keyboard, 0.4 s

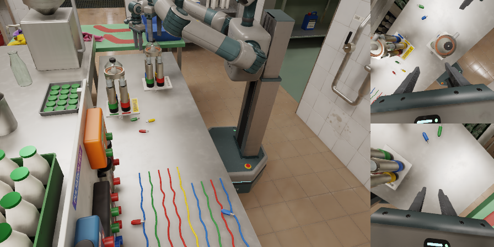R -302 710 1687, 0 100 0, -69 0 73, 41. L -152 522 1402, 0 100 0, 41 0 91, 85. Base. Camera 888, 2 64 77, 100 -4 0

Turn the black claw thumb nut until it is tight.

esc
